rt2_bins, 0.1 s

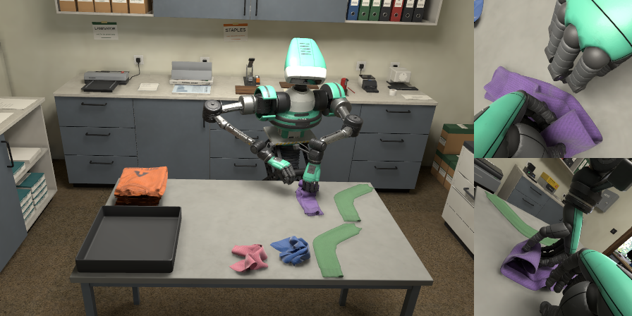R 475 -210 55, 29 25 -93, 69 61 38, 20, tips 15 29 124, 21 65 125, 4 65 125, -12 65 121, -28 68 110. L 511 -114 37, -34 30 -89, -66 60 45, 18, tips 15 -30 124, 21 -64 125, 4 -63 125, -13 -64 122, -28 -66 109. Base. Camera 2065 -936 1012, -86 25 -44, 26 96 3

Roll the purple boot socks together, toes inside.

0 128 128 128 128 128 128 200 128 128 128 128 128 128 128 128 128 128 128 128 128 128 128 129 127 128 121 121 128 206 128 128 128 128 128 128 128 128 128 128 128 128 128 128 128 128 128 128
